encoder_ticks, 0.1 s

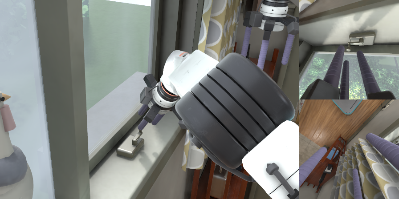R joints 166 71 59 115 55 164 153, 371 -356 1314, 0 0 -100, 0 100 0, 116. L joints 130 4 62 90 -61 -55 98, 645 -176 1136, 48 -28 -83, 7 96 -28, 40. Torso joints 760. Camera 332 591 1631, 33 -83 -46, -92 -39 5
3936,2857,2722,3353,2675,3917,3785,116,3529,2088,2753,3071,1355,1425,3167,40,760

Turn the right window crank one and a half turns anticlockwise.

3935,2857,2722,3352,2674,3916,3785,116,3503,2075,2751,3048,1338,1428,3166,36,760
